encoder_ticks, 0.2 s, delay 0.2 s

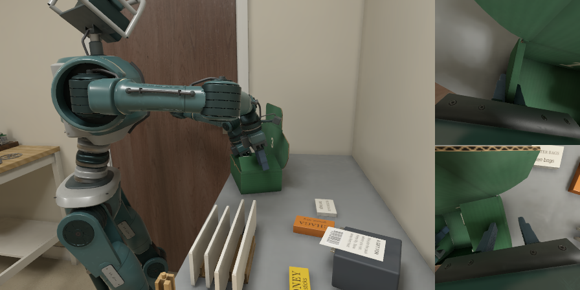R joints 87 25 -98 92 71 -76 76, 525 -79 112, 28 -3 -96, -7 -100 1, 46. L joints 60 35 -79 90 48 -70 54, 550 155 21, 38 -3 -92, -7 -100 0, 9. Torso joints 447. Base. Camera 219 -963 434, 16 95 -26, 98 -18 -4
3033,2328,931,3097,2851,1180,2907,46,2736,2445,1150,3069,2595,1255,2667,9,447,0,0,2048

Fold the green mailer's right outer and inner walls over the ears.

2994,2260,896,3056,2754,1220,2974,46,2728,2442,1145,3063,2583,1269,2668,8,447,0,0,2048
